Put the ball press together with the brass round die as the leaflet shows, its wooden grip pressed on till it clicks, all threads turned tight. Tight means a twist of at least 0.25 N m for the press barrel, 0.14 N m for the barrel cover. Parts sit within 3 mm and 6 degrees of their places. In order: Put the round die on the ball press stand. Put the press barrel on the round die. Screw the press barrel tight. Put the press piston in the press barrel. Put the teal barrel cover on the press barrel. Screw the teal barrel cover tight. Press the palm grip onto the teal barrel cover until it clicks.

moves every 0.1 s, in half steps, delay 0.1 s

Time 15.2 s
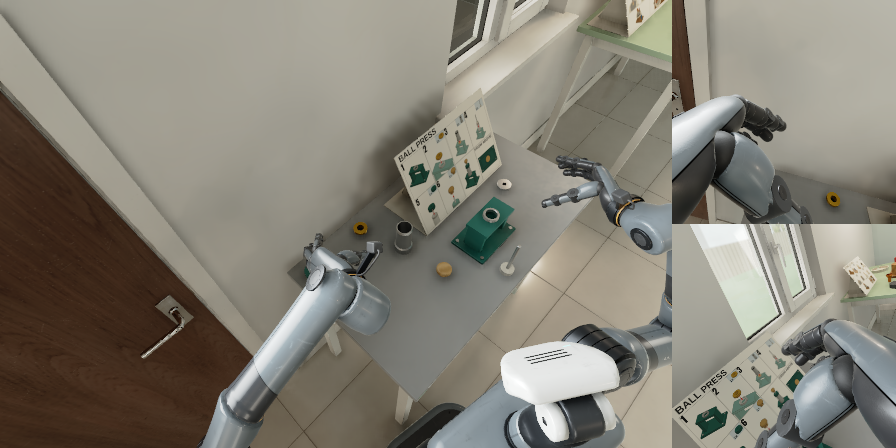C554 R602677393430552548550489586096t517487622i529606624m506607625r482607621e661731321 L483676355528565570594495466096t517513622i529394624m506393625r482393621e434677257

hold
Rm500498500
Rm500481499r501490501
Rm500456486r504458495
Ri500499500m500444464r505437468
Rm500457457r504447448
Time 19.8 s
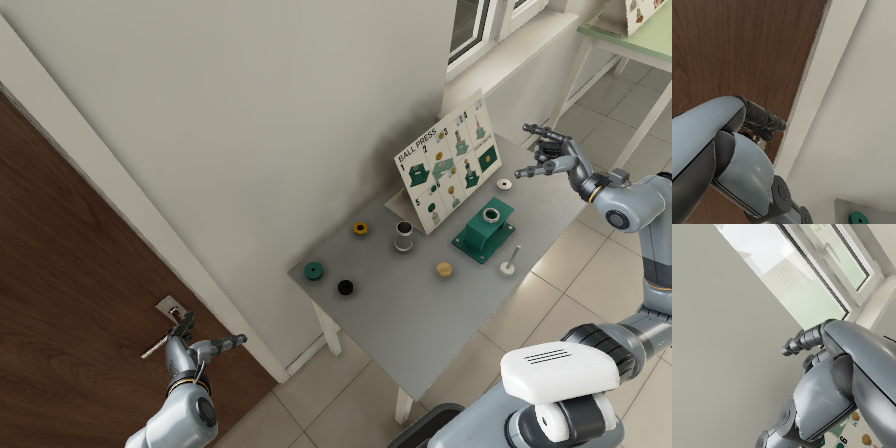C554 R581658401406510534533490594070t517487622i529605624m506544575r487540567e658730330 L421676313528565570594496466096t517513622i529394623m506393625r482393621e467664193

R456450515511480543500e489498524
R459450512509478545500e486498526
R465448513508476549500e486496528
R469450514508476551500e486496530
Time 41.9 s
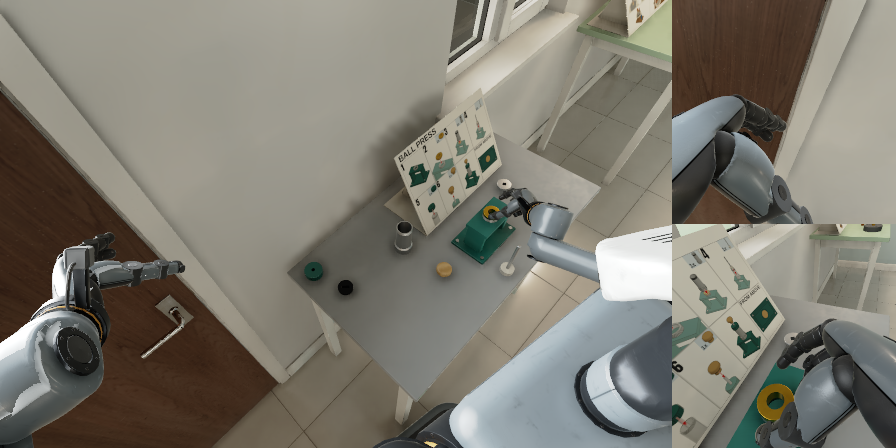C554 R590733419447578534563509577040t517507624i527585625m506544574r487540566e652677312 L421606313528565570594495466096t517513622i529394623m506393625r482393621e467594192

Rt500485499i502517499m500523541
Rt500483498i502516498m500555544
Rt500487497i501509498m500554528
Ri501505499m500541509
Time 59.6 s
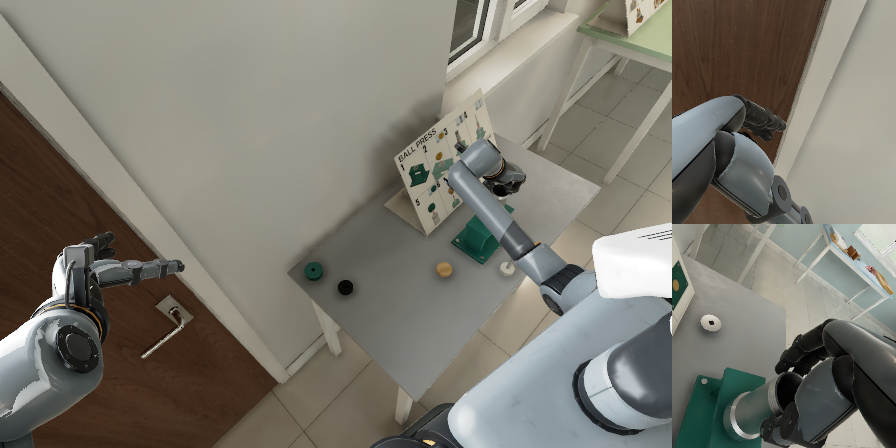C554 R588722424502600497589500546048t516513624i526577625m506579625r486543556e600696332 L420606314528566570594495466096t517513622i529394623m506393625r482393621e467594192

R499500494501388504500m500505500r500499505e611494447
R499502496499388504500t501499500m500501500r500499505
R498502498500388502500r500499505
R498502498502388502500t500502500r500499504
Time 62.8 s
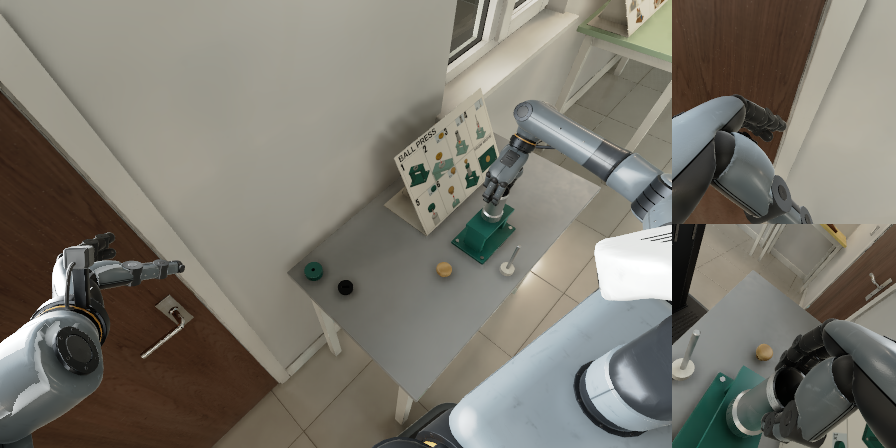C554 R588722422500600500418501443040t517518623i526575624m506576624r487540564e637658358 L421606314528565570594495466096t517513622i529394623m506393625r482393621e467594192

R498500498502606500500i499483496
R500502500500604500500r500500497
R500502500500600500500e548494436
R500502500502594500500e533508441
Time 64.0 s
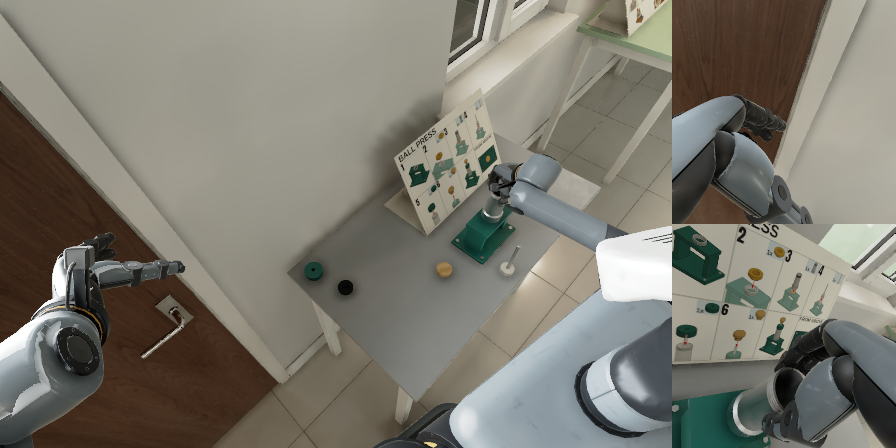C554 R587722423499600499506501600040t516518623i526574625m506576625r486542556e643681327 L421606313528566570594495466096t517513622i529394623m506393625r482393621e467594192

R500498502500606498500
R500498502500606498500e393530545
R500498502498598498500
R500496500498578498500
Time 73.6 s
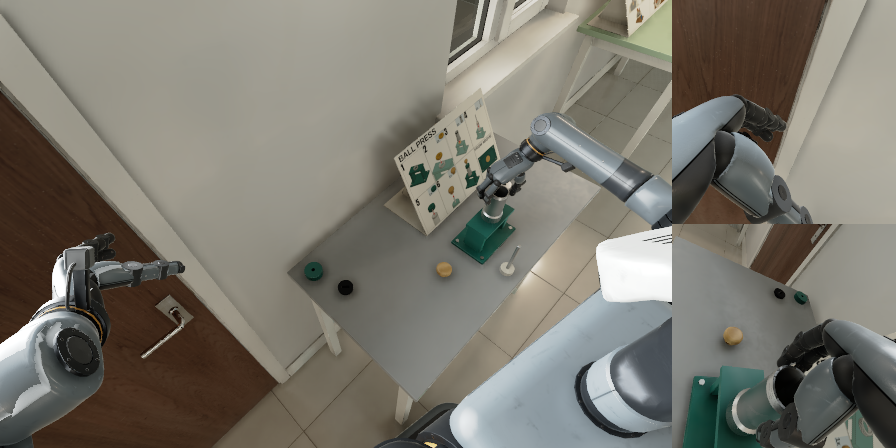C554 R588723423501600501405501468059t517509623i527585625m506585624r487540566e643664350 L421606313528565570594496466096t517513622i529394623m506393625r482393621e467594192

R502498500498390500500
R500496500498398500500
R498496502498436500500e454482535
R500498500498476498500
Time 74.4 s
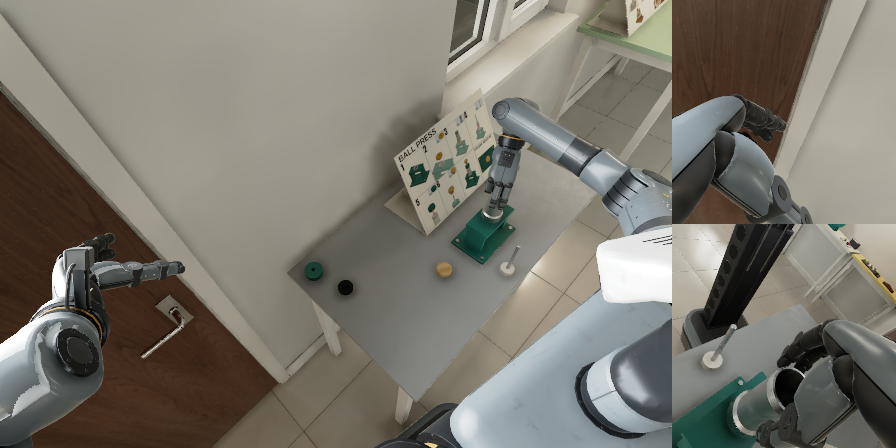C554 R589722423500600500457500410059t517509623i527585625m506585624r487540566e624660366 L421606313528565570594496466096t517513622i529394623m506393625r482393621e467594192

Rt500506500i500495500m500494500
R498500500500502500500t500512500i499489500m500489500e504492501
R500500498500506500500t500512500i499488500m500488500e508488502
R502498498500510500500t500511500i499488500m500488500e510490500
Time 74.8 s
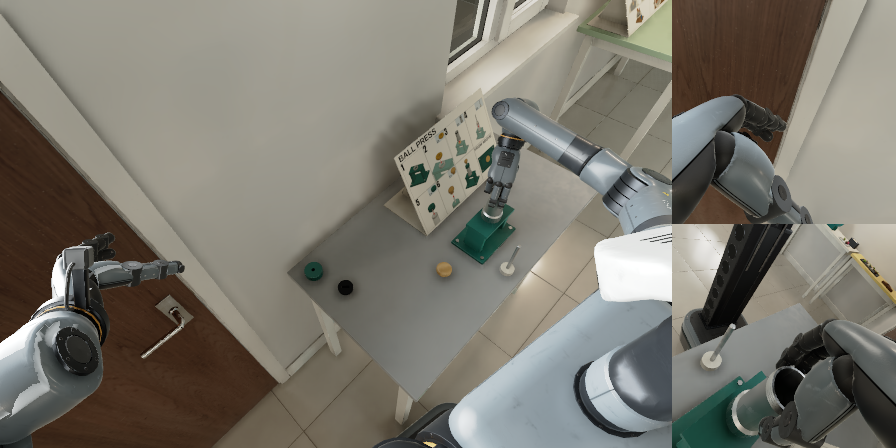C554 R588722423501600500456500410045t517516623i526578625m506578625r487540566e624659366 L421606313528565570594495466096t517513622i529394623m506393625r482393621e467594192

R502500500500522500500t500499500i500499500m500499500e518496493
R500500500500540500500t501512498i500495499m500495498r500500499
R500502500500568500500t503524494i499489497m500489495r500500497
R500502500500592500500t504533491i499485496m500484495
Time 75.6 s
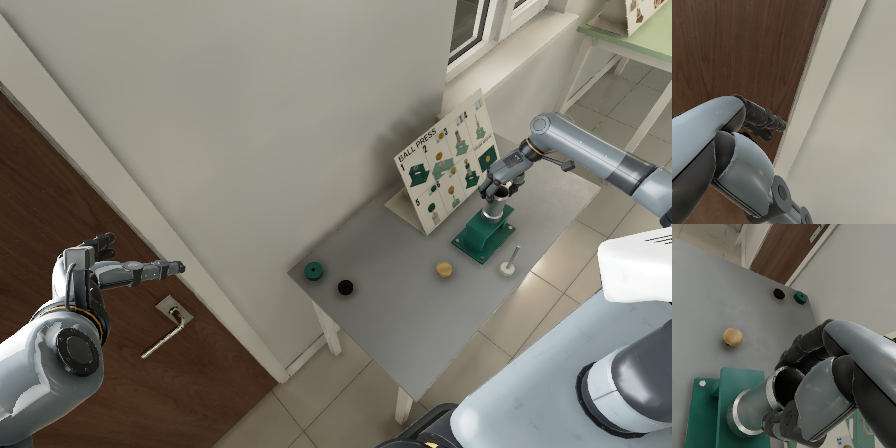C554 R588723422501600499401501488040t516519623i526575625m506576624r487540562e644659352 L421606313528565570594495466096t517513622i529394623m506393625r482393621e467594192

R502502500500598500500
R502502500502592500500r500500497e538498445
R502502500502588500500e521522447
R502500500502588500500
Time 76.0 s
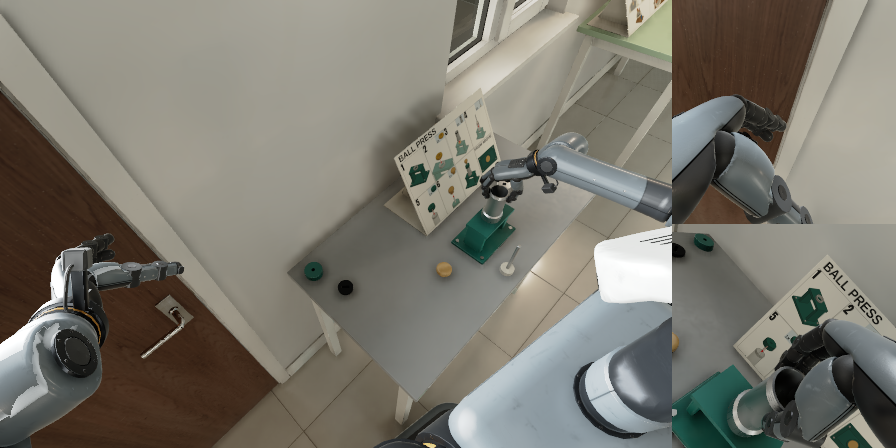C554 R588723422500600499417500556040t516519623i526575625m506576625r487540559e656657338 L421606313528565570594495466096t517513622i529394623m506393625r482393621e467594192

R502500502502590498500t505532490r500501499
R500500502500596498500
R502500502500602498500
R502498502500604498500r500501499
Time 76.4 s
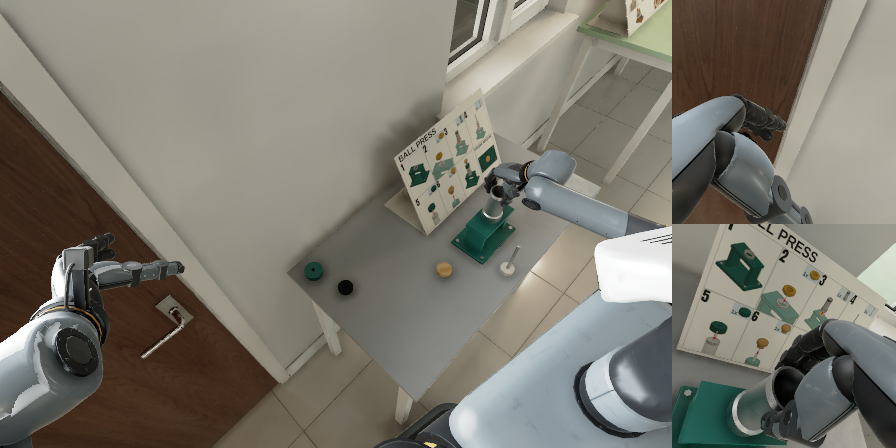C554 R588723423499600499473501596040t517519623i526575625m506576625r487541558e653670329 L421606313528566570594495466096t517513622i529394623m506393625r482393621e467594192

R502498502500606498500
R502498502500606498500
R502498500500606498500
R502498500500604498500
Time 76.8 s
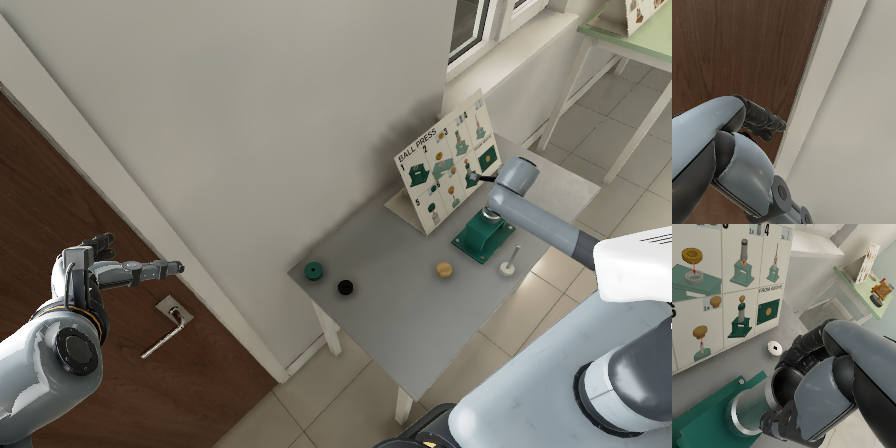C554 R588723423499600500550501587040t518518623i526575625m506575625r487542557e635686329 L421606313528566570594495466096t517513622i529394623m506393625r482393621e467594192

R502498500500598498500
R502496500498582498500t502533490r500501500
R502496500498566498500
R504494503502558498500e411506516
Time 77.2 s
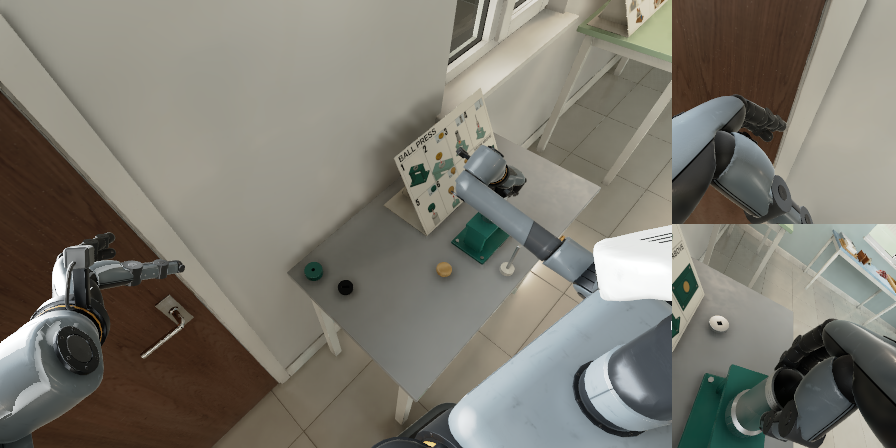C554 R588723423500600500593500537040t518518623i526574625m506575625r486542557e614692337 L421606314528566570594495466096t517513622i529394623m506393625r482393621e467594192

R502496500502542498500e408510499
R500496498500518500500
hold
hold
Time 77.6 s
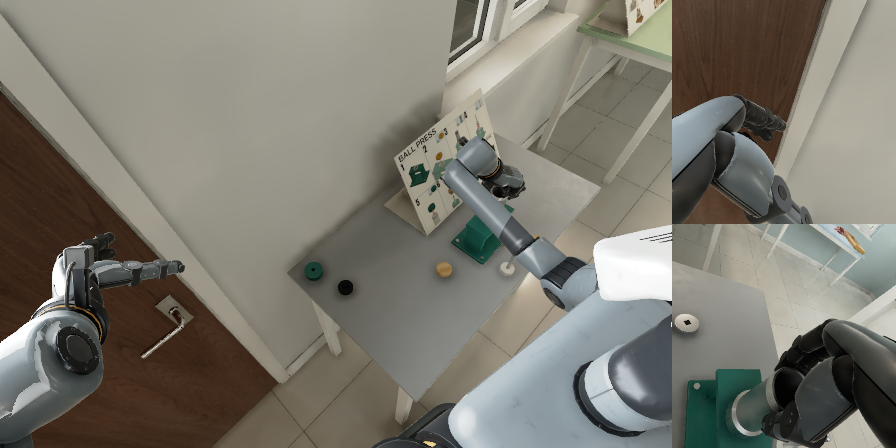C554 R588723423500600500599500513040t516518623i526574625m506575625r486543557e598694338 L421606314528566570594495466096t517513622i529394623m506393625r482393621e467594192

hold
hold
Rt502524495i499489498m500488497
R500498498500498500500t501507499i500497499m500496499
R500498498500496500500t500499500i500501500m500501500
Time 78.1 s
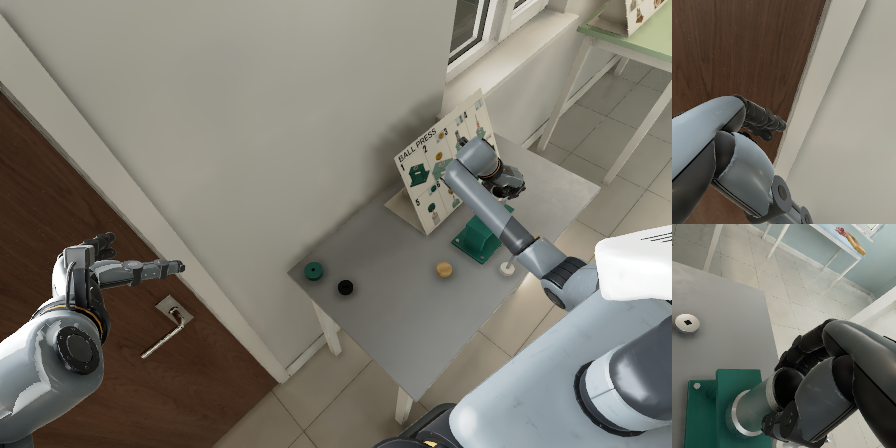C554 R588723423500600501599500513040t516517623i526574625m506575625r486543557e598694338 L421606314528566570594495466096t517513622i529394623m506393625r482393621e467594192

R500498498500488500500t500499500i500501500m500501500
R500498498500454500500t500499500i500502500m500502500
R500498500500420500500t499498500i500502500m500502500
R500500498500402500500t500494500i501506500m500506500r500499502
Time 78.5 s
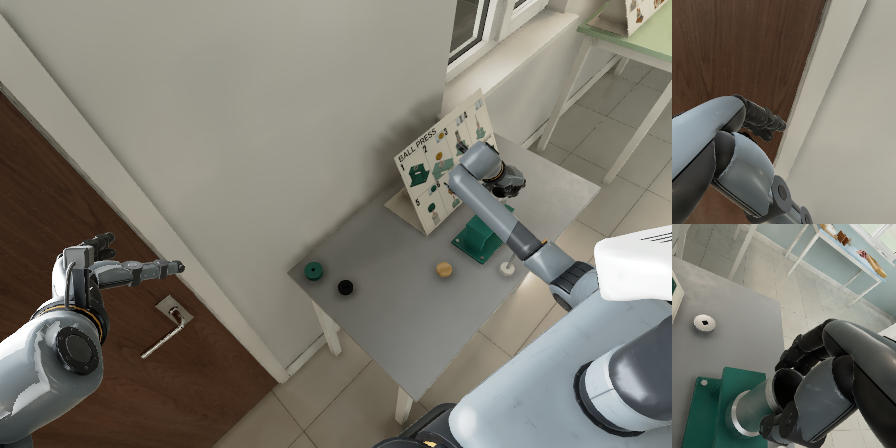C554 R588723423500600500593500536045t517515624i526576625m506578625r486543557e602694336 L421606314528566570594495466096t517513622i529394623m506393625r482393621e467594192

R501500496500398500500t500491499i501508500m500508499r500499505
R501500496500398502500t500494500m500506500r500499505
R500502498500398502500t500498500r500499505e601470464
R498502498500398502500r500499505
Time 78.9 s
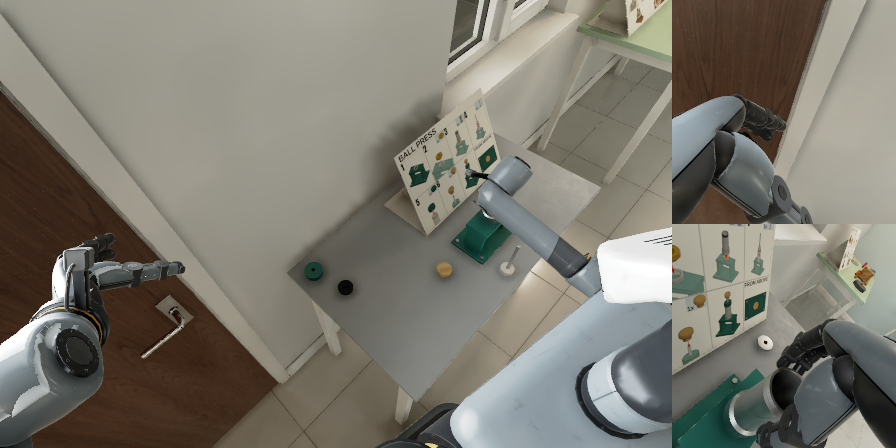C554 R588723423500600500543500590060t517507623i527584625m506585625r487542561e622694326 L421606313528565570594495466096t517513622i529394623m506393625r482393621e467594192

R498500498500398502500r500499504
R500500498500398502500t500501500r500499503
R502500498500398502500
R504500499499398504500
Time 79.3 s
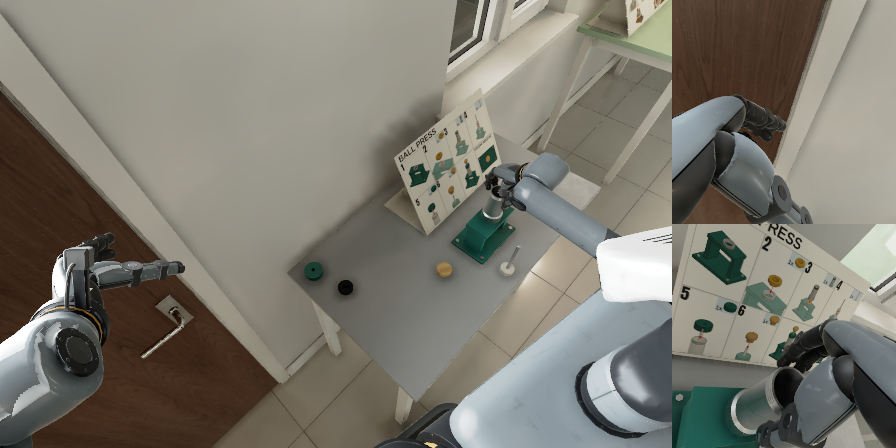C554 R588723422501600500469501595060t517508623i527585625m506585625r487540566e641684323 L421606313528565570594495466096t517513622i529394623m506393625r482393621e467594192

R504500501499400504500
R502498500499400504500e522436560
R502498502499398504500
R500498502500398502500
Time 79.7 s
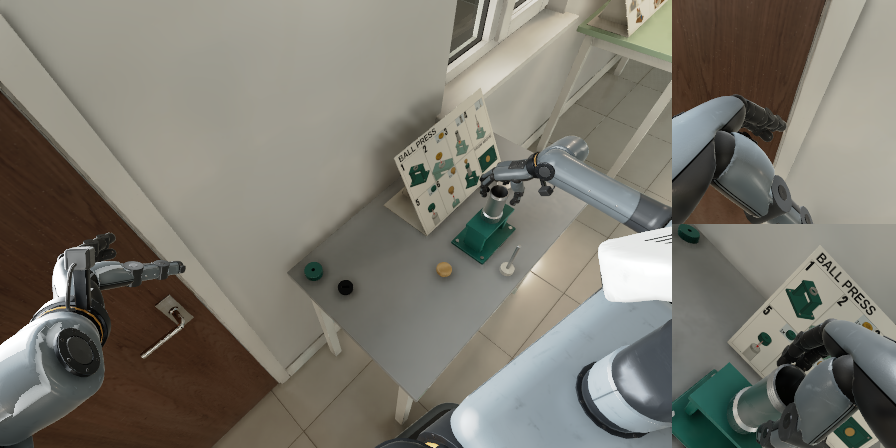C554 R588723422501600500412501548060t517508623i527585625m506585625r487540566e652668333 L421606313528565570594496466096t517513622i529394623m506393625r482393621e467594192

R500496502500400502500
R500496500498398502500
R500498500498398502500
R500498502498398502500
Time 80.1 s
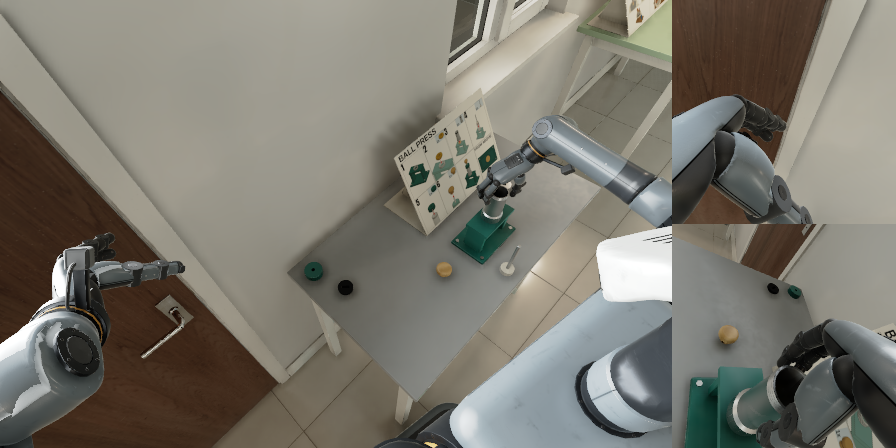C554 R588723422501600500403501475060t517508623i527585625m506585625r487540566e644664348 L421606313528565570594496466096t517513622i529394623m506393625r482393621e467594192

R502498502498398500500
R500498502498398500500
R498498500498404500500e434476552
R498496500498440500500
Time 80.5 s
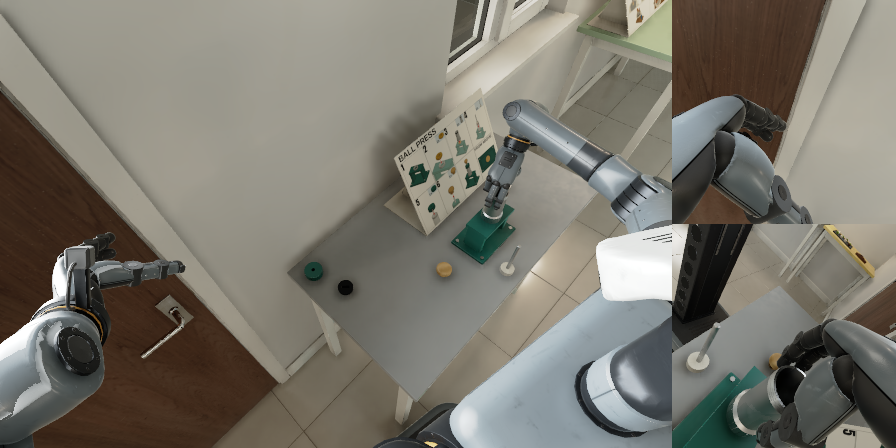C554 R588723423500600500447500415060t517508623i527585625m506585625r487540566e628661363 L421606313528566570594496466096t517513622i529394623m506393625r482393621e467594192

R502496500500478498500
hold
hold
hold
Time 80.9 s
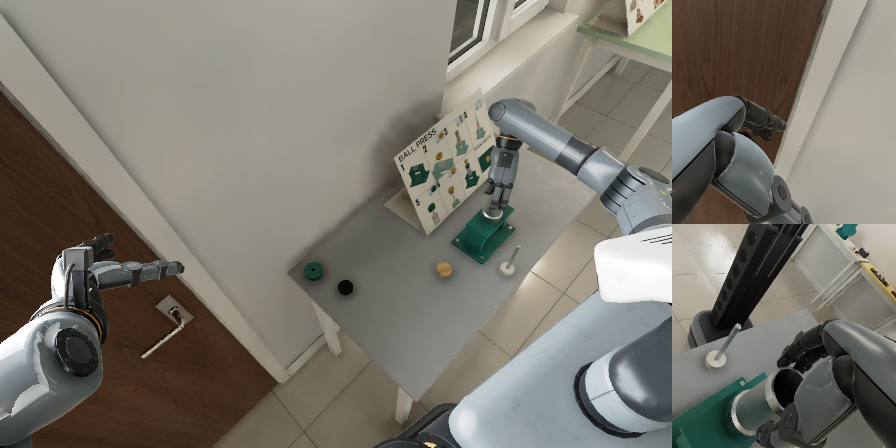C554 R588723423500600500463500407060t517508623i527585625m506585625r487540566e623659367 L421606313528565570594495466096t517513622i529394623m506393625r482393621e467594192

hold
R498500502498502500500t500506500i499494500m500494499
R498500500500504500500t500512500i499489500m500488499
R500500498500506500500t500512500i499488500m500488500
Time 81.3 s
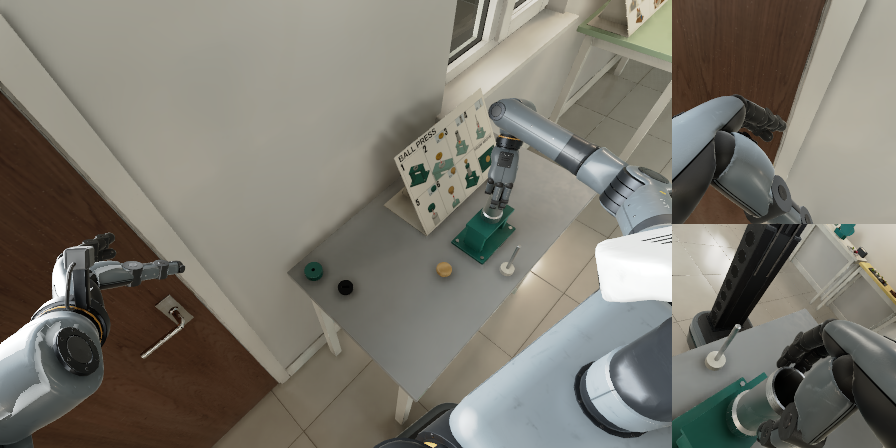C554 R588723423500600499462500407054t517511624i527582625m506582625r487540566e623659367 L421606313528565570594495466096t517513622i529394623m506393625r482393621e467594192

R502500498500508500500t500511500i499488500m500488500
R502500500500522500500t501503500i500498500m500498500
R502500500500540500500t502516497i500494498m500493497r500501498
R502502500500566500500t504529493i499488497m500488495r500500497e551500472
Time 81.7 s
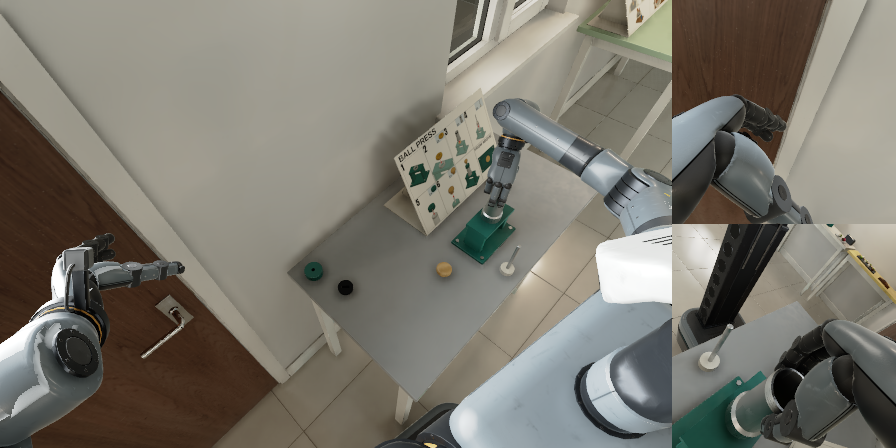C554 R588723422501600500451500413042t516516624i526575625m506576625r487540566e625659366 L421606313528565570594495466096t517513622i529394623m506393625r482393621e467594192

R502502500500588500500t504532491i499485497m500485495
R500500498502598500500t504533490i499482496m500483494r500500497
R500500498502600500500m500482495r500500497
R500502498500602500500
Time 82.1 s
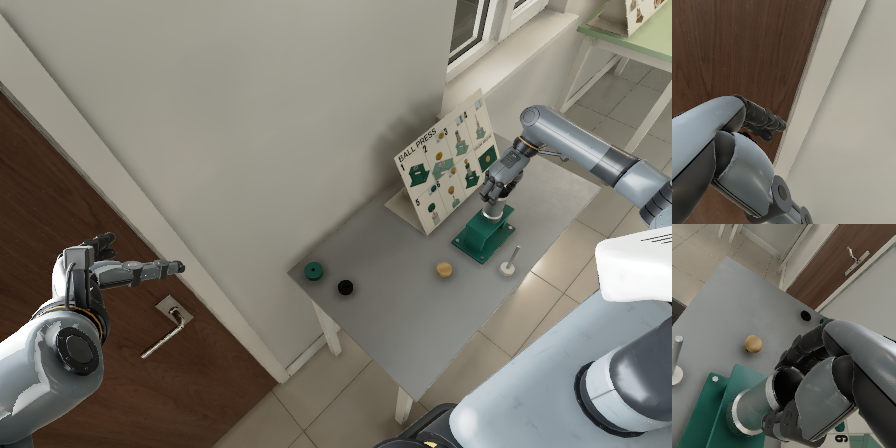C554 R588723422501600500408501460040t516519623i526575625m506576624r487540563e638660357 L421606313528565570594495466096t517513622i529394623m506393625r482393621e467594192

R500502500500602500500r500500497
R502502500500600500500
R502502500502600500500e546496436
R500502500502596500500r500501498e528522436
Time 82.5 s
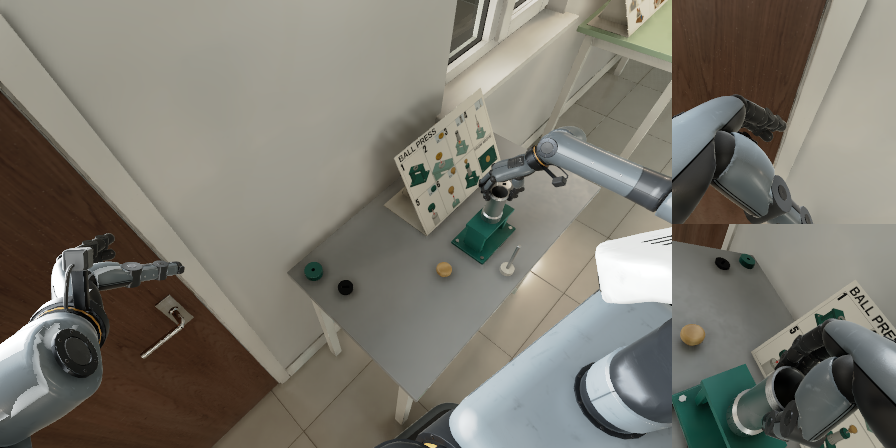C554 R588723422500600499406501533040t516519623i526575625m506576625r487540559e652658343 L421606313528565570594495466096t517513622i529394623m506393625r482393621e467594192

R500502500502592500500
R500500500500594500500e485568446
R500500500500598498500r500501499
R500500502502582498500
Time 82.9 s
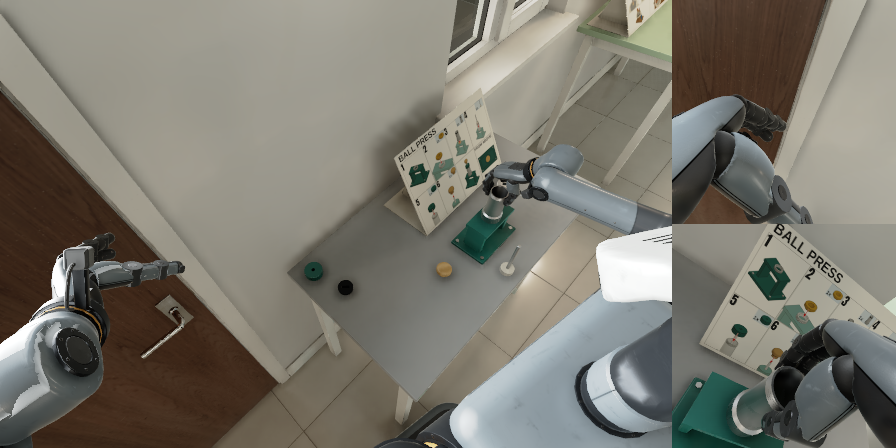C554 R588723423499600499450500586040t517519623i526575625m506576625r487541558e654666331 L421606313528566570594495466096t517513622i529394623m506393625r482393621e467594192

R500498500502560498500
R500498500500546498500
R502500500500542498500
R502498500500542500500
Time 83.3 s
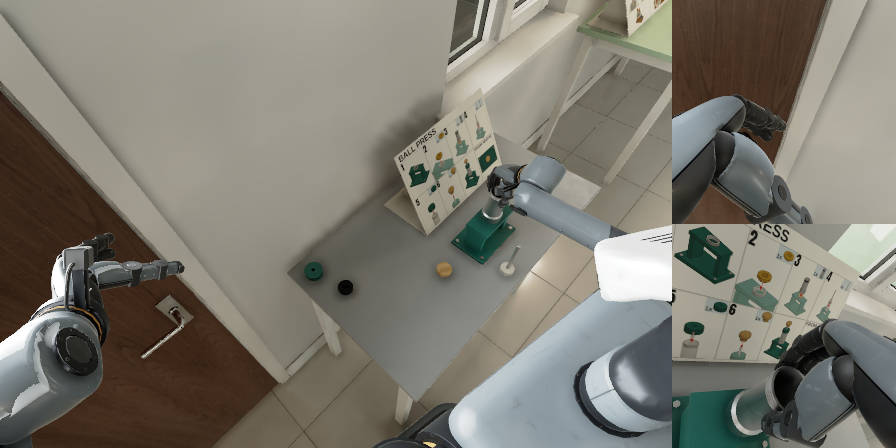C554 R588723423499600500492500600040t517518623i526575625m506575625r487542557e646679326 L421606313528566570594495466096t517513622i529394623m506393625r482393621e467594192

R502498500500542500500
R502498500500542498500
R502498500498544498500
R502498500498542500500e466518515
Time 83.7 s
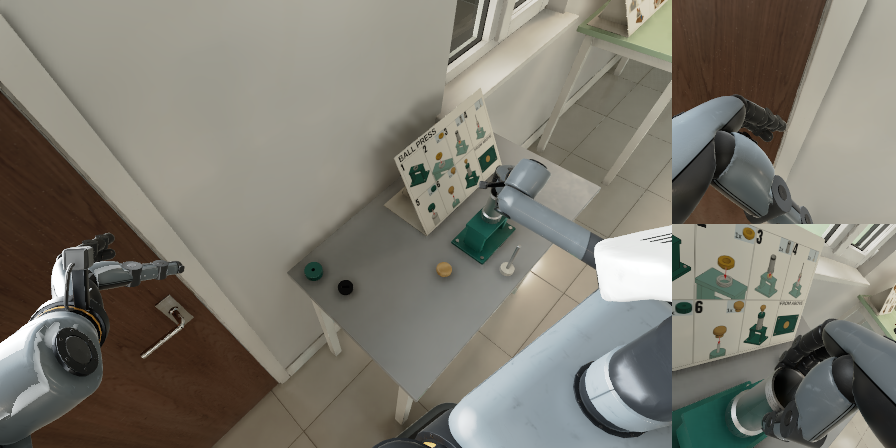C554 R588723423500600501524499597040t516518623i526574625m506575625r487542557e639685326 L421606313528566570594495466096t517513622i529394623m506393625r482393621e467594192

R502498500500542500500
R502498500500542500500
R502498500500542500500
R504498499500544500500
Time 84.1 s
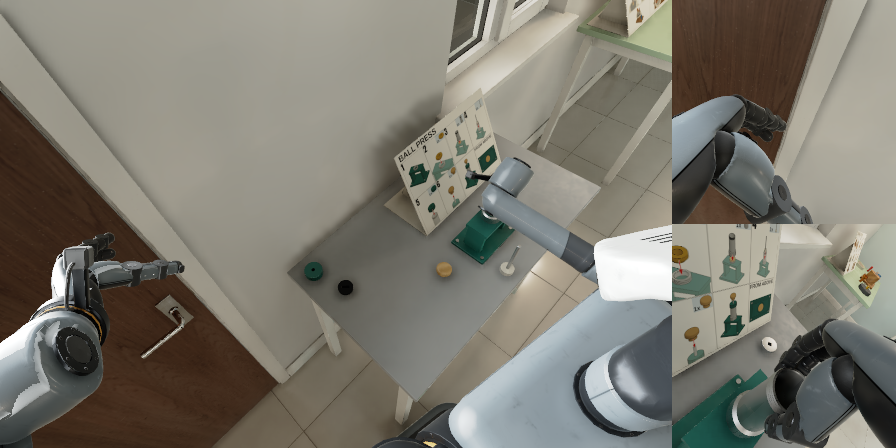C554 R587724423499600501552500585040t512518623i526573625m506575625r487542557e630689329 L421606313528566570594495466096t517513622i529394623m506393625r482393621e467594192

R505498497498544498500t511533491i499485497m500482494r500501499
R502500498500492500500
Rt515533491
R503498496
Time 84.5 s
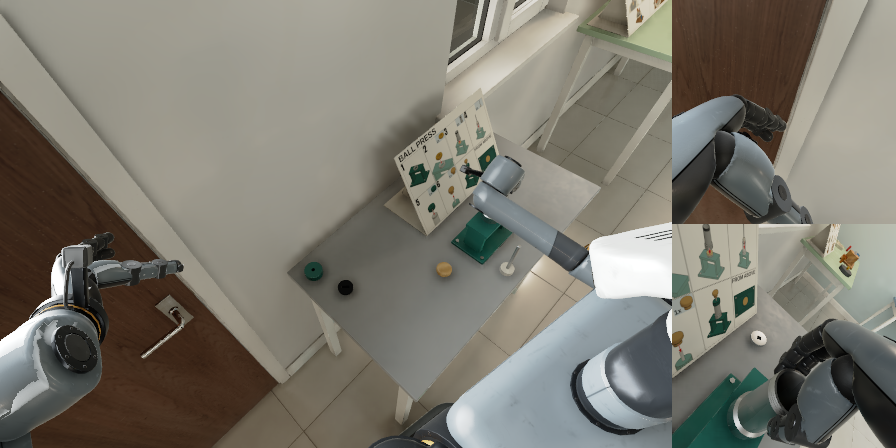C554 R588724423500600501559499581040t512517623i526573625m506575625r486543556e626691330 L420606314528566570594495466096t517513622i529394623m506393625r482393621e467594192

hold
R498500500 L498500500
Rt508525495i499489498m500488497
R500500498t502507499i500497499m500496499
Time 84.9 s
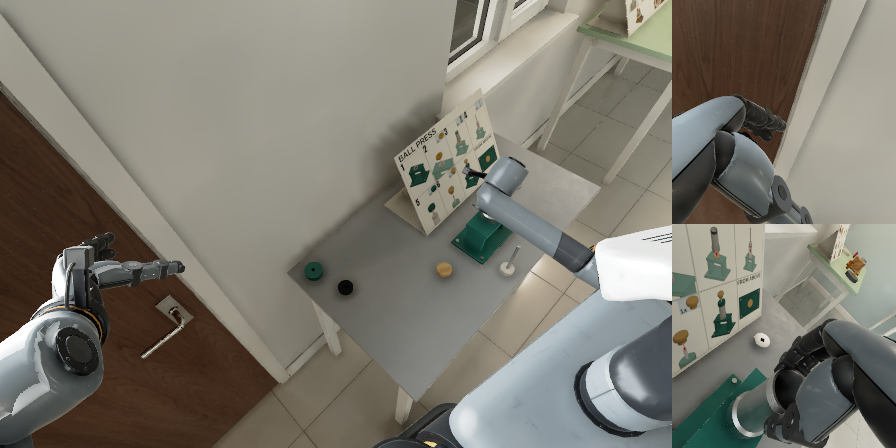C554 R588724423499600501558499582040t513517623i526573625m506575625r486543556e627690329 L421606313528565570594495466096t517513622i529394623m506393625r482393621e467594192

Rt500499500i500501500m500501500
R500502500500502500500t500499500i500501500
Rt501498500i500502500m500501500
R498500498t501498500i500502500m500502500
R500492498t502494500i501506500m500506500r500499502
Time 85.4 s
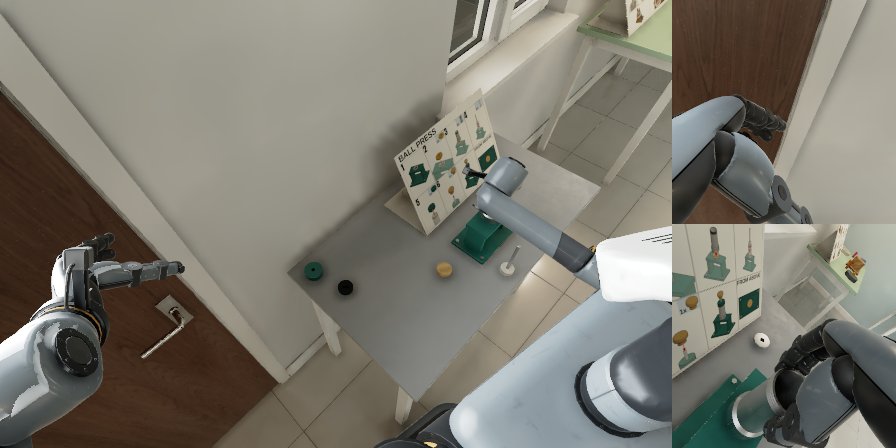C554 R588724423499600501558499581045t513515623i526575625m506577625r486543556e627691329 L421606313528565570594495466096t517513622i529394623m506393625r482393621e467594192

R500468500t502492500i501511500m500511500r500498506
R503444496500498500500t502495500r500497506
R506432479500490500500t502498500i500504499m500503499r500498507e522488501 L500500500
R515440456498482500500r500499505 L500500500
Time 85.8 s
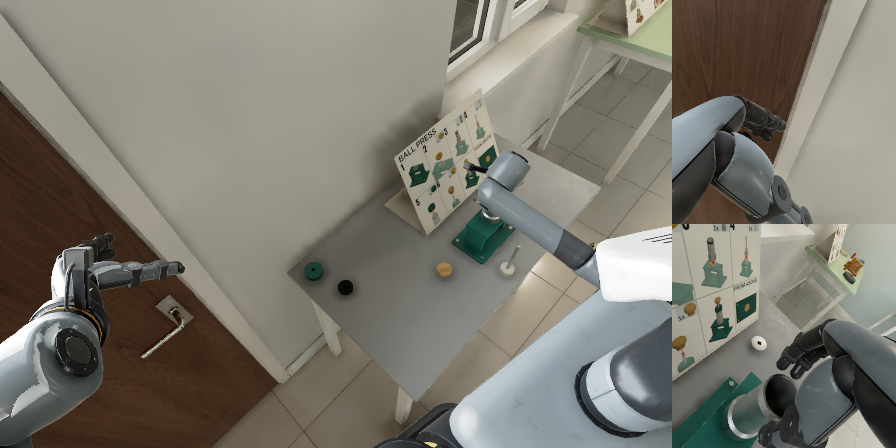C554 R588717423499600502558499581061t515508623i527585625m506587625r487541561e627690330 L421606313528566570594495466096t517513622i529394623m506393625r482393621e467594192

R524472432498478500500t501501500i500499500m500497500
R530508414498474500500
R531532410498472500500r500500501
R528544414498474500500i500499500e560472396
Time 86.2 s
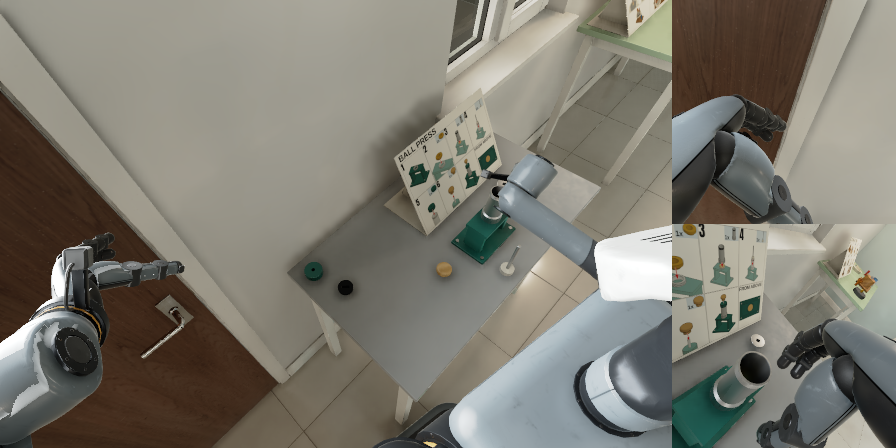C554 R592711409499600501544500590060t516508623i527585625m506585625r487540566e637688319 L421606313528565570594495466096t517513622i529394623m506393625r482393621e467594192

R524556423500474500500e552464405
R519564439500476500500e541464419
R512562462498482500500 L500500502
R506552483498488500500
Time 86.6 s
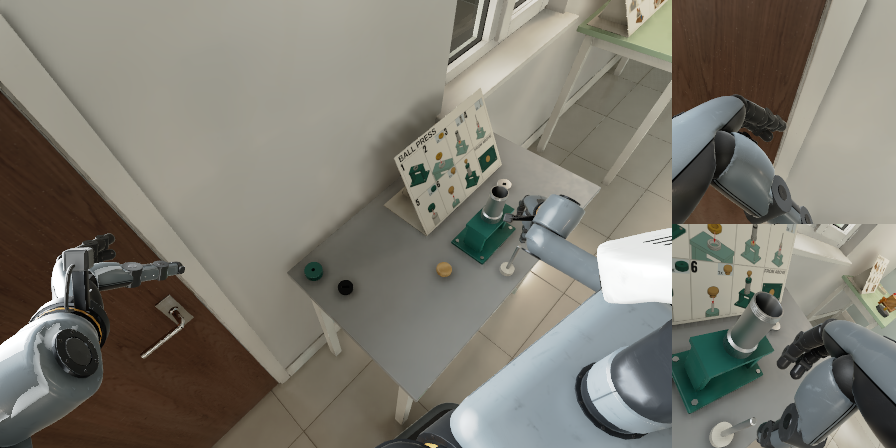C554 R597722393500600500526500597059t516509623i527584625m506584625r487540567e649681298 L421606313528565570594495466096t517513622i529394623m506393625r482393621e467594192

R501530496
hold
hold
R500500500
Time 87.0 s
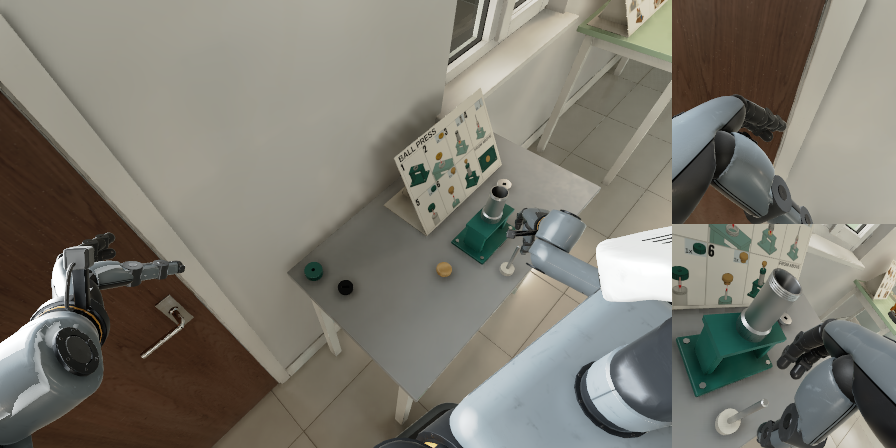C554 R598730391500600500520500598059t516509623i527584625m506584625r487540567e650680295 L421606313528566570594495466096t517513622i529394623m506393625r482393621e467594192

R500504500t500504500i500496500m500497500
R502518500t500506500i500495500m500495500
R502534502i500495500m500495500
R502546502t500505500i500495500m500495500
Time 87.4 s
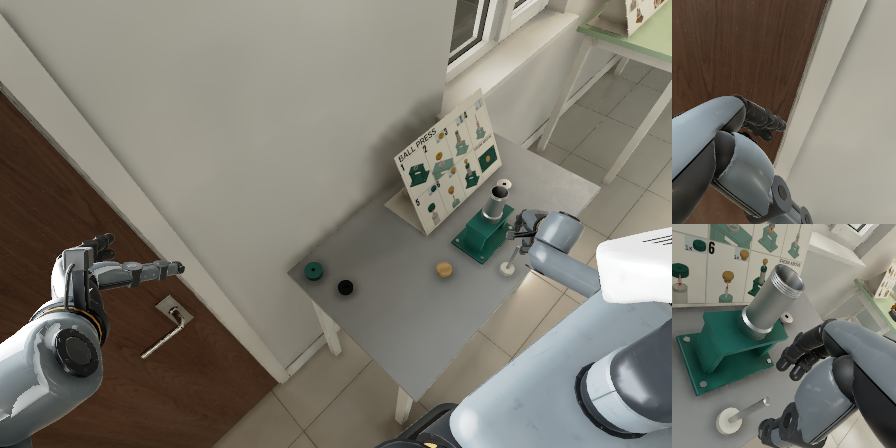C554 R598732391500600500520500598051t516513623i527581625m506581625r487540567e649680295 L421606313528565570594495466096t517513622i529394623m506393625r482393621e467594192

R500550500t500504500i500495500m500495500
R500544498t500504500i500495500m500495500
R500534498t500504500i500495500m500495500
R500526500t500504500i500495500m500495500
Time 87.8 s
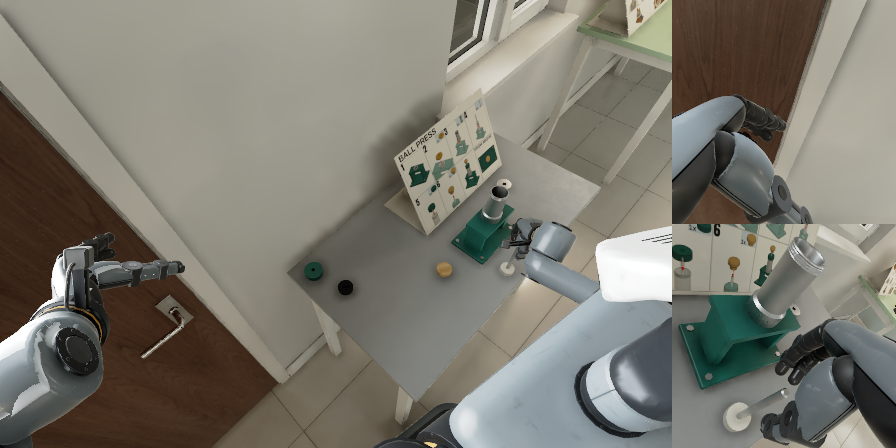C554 R598742391500600499520500598041t517517623i526575625m506575625r487540567e647682294 L421606313528566570594495466096t517513622i529394623m506393625r482393621e467594192

R500518500t500504500i500495500m500495500
Rt500504500i500495500m500495500
Rt500504500i500495500m500495500
Rt500504500i500495500m500495500
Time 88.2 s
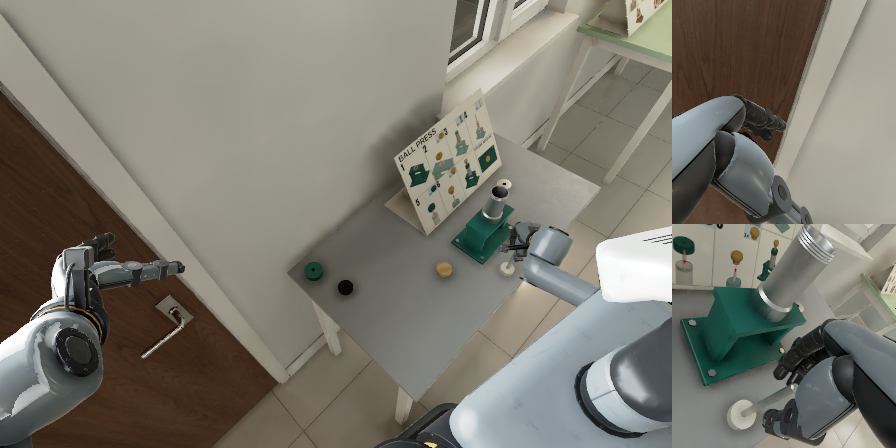C554 R598745391500600500520500598030t517522623i526569625m506569625r487540567e646683294 L421606313528565570594495466096t517513622i529394623m506393625r482393621e467594192

Rt500504500i500495500m500495500
Rt500504500i500495500m500494500
Rt500504500i500495500m500494500
Rt500504500i500495500m500494500
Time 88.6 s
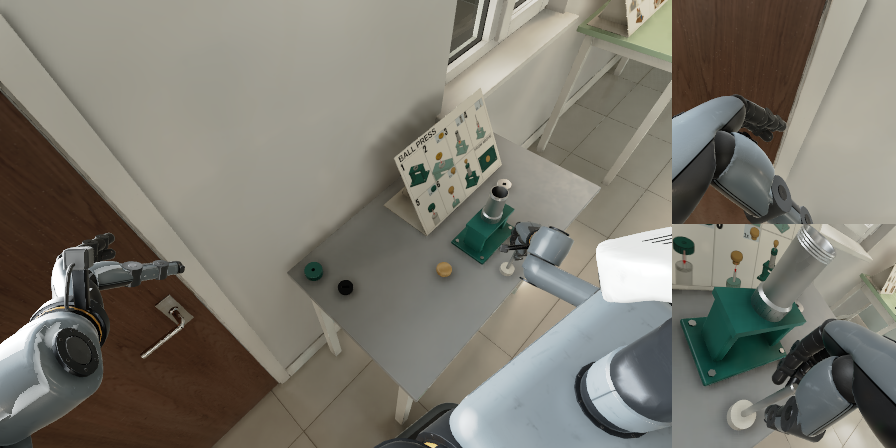C554 R598745391500600500520500598020t517526623i525563625m506562625r487540567e646683294 L421606313528565570594495466096t517513622i529394623m506393625r482393621e467594192

Rt500504500i500495500m500494500
Rt500504500i500495500m500494500
Rt500504500i499495500m500494500
Rt500505500i499494500m500495499
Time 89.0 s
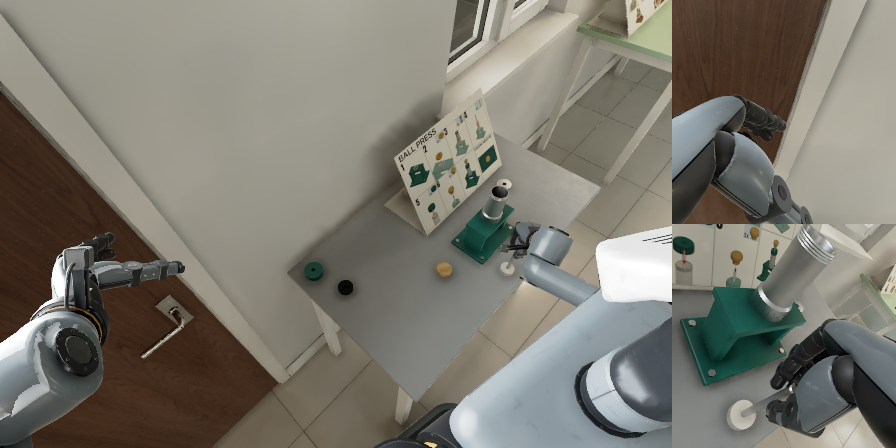C554 R598745391500600500520500598008t517531623i524557625m506555625r487540567e646683294 L421606313528565570594495466096t517513622i529394623m506393625r482393621e467594192

Rt500505500
Rt500505500
Rt501503499i500498499m500498499
Rt501507498i500496498m500496498r500501498
Rt501510496i500494497m500494497r500500497
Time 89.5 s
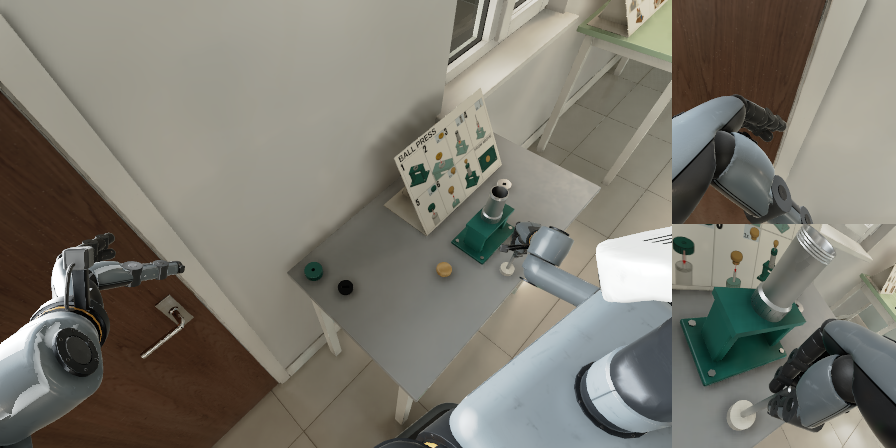C554 R598745391500600500520500598002t517534624i524554625m506552625r487540567e646683294 L421606313528565570594495466096t517513622i529394623m506393625r482393621e467594192

hold
R500500500t501510497i499494498m500494498r500500497
Rr500500497
Rr500500497
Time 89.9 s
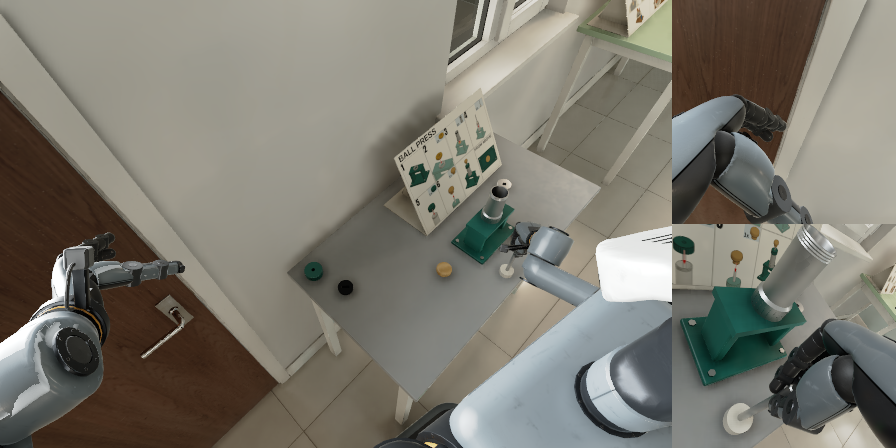C554 R598745391500600500520500598000t517535623i524553624m506551624r487540563e646683294 L421606313528565570594495466096t517513622i529394623m506393625r482393621e467594192

Rr500500497
hold
R502494500r500501497
R502470500500498500500e513488505
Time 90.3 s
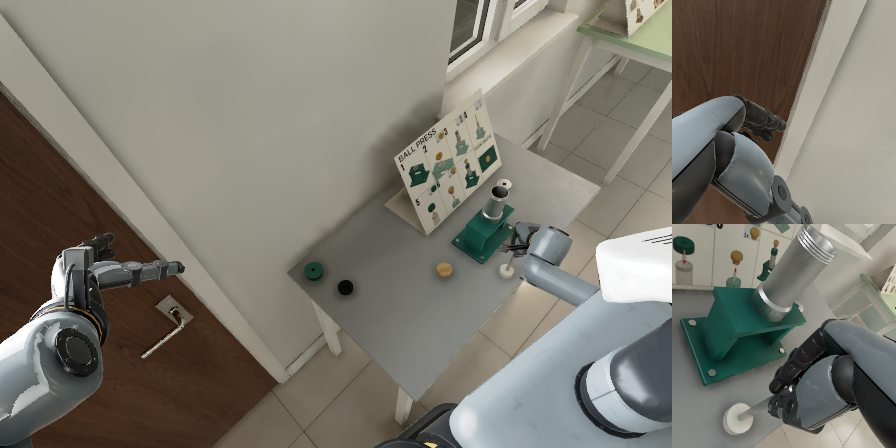C554 R598745391500600500520500598000t517535623i524552625m506551625r487540560e646683294 L421606313528565570594495466096t517513622i529394623m506393625r482393621e467594192

R500442502500496500500e523482507
R500416502500492500500r500501499e527476510
R500402502500490500500e528474512
R499396506500490500500e525474517
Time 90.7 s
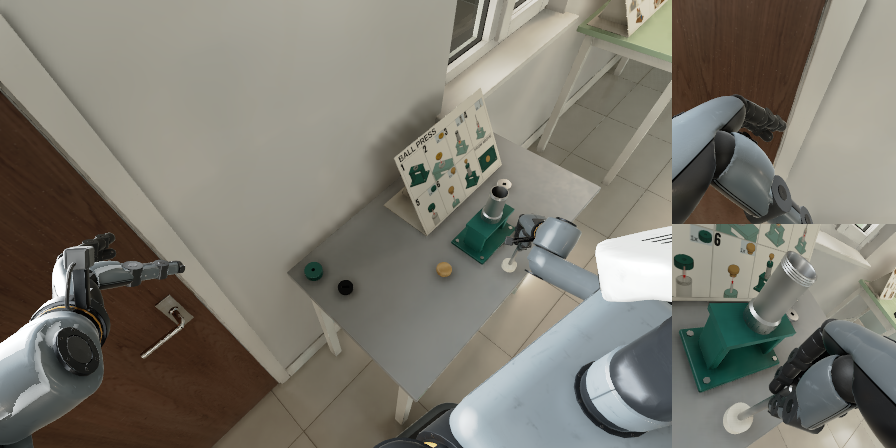C554 R598734391500600500517500598000t517535623i524552625m506551625r487541558e650680295 L421606313528566570594495466096t517513622i529394623m506393625r482393621e467594192

R500398510500490500500e522478523
R499400514500490500500e518480532
R498402520498490500500
R499402526498490500500
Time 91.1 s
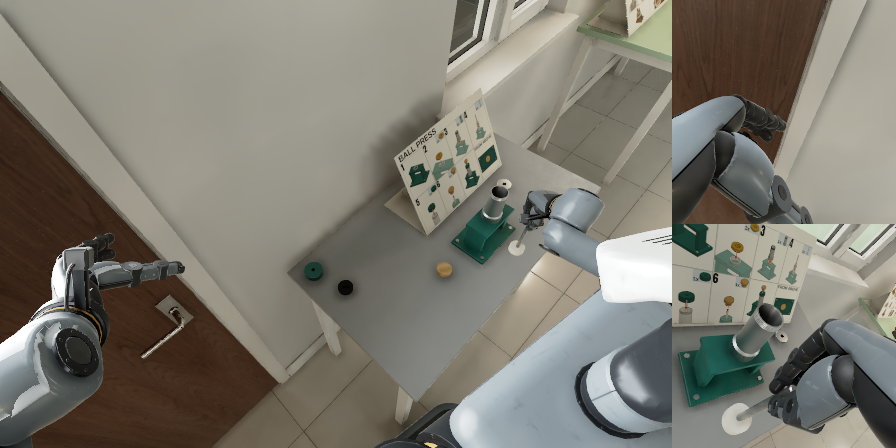C554 R598712393500600500510500600000t517535623i524552625m506551625r487542557e655675300 L421606313528565570594495466096t517513622i529394623m506393625r482393621e467594192

R497404536500490500500
R496414550500490498500
R493428564500490498500
R493450582500490500500e490482588
